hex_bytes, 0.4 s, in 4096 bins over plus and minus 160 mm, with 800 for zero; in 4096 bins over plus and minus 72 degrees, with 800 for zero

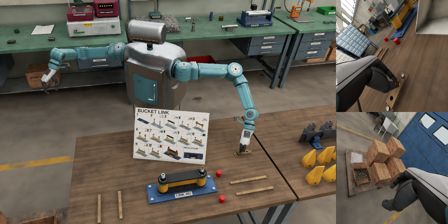R -703 845 1272, 0 100 0, -66 0 -75, 26, tips 15 19 124, 15 75 125, 6 44 74. L 453 1081 1011, 0 100 0, 29 0 96, 0, tips 15 -38 124, 16 -54 126, 7 -43 67. Base. Camera 1118, 1 62 79, 100 -2 0

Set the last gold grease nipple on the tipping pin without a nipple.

800800800800800800BA480080080080080080080080080083073557F8007FE81BFFF80080080080880C7F88007F97EC800800800
